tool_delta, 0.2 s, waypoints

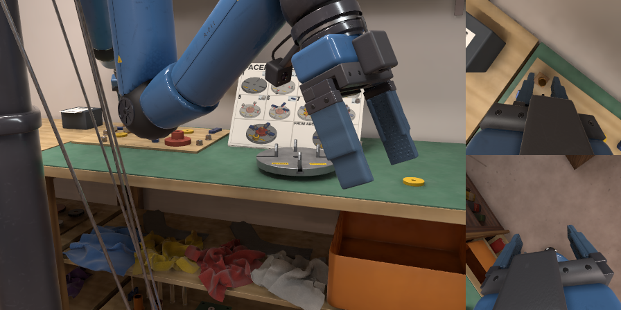R 141 113 393, 33 89 -31, -68 0 -73, 94. L -424 233 1691, -6 88 46, 99 0 12, 36. Base. Camera 337, 0 26 97, 100 1 0

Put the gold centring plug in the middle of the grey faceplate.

R500500500 L499501502500500500500 B500500500
